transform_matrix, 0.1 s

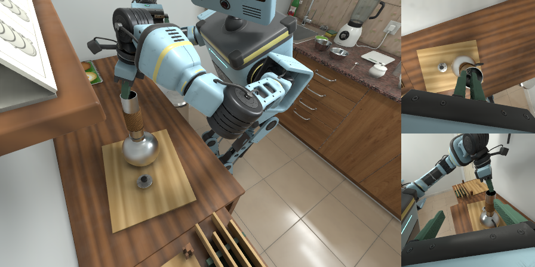R 415 -55 436, 11 94 -32, 99 -9 7, 110. L 555 140 343, 29 -13 -95, -39 -92 1, 10. Base. Camera 548 673 713, -29 -60 -75, -92 39 5
right matrix: -0.035 0.993 0.110 0.415 0.329 -0.092 0.940 -0.055 0.944 0.069 -0.324 0.436; gripper: 0.110
left matrix: 0.876 -0.387 0.287 0.555 -0.363 -0.922 -0.135 0.140 0.317 0.014 -0.948 0.343; gripper: 0.010
base: 0.000 0.000 0.000

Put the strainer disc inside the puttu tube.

right matrix: -0.035 0.993 0.109 0.414 0.329 -0.092 0.940 -0.055 0.944 0.069 -0.323 0.437
left matrix: 0.877 -0.387 0.283 0.556 -0.363 -0.922 -0.137 0.139 0.314 0.017 -0.949 0.325; gripper: 0.000
